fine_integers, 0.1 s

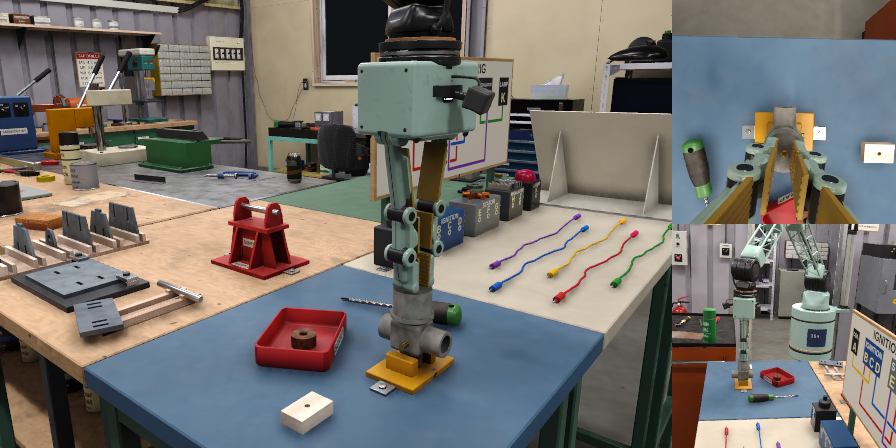R 815 -492 137, 0 0 -100, -99 12 0, 16. Camera 272 -836 359, 73 63 -25, 65 -76 -1
81487,-49211,13650,-20885,23457,55,1594

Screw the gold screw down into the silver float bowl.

81472,-49183,13659,-24873,19189,-10,1597
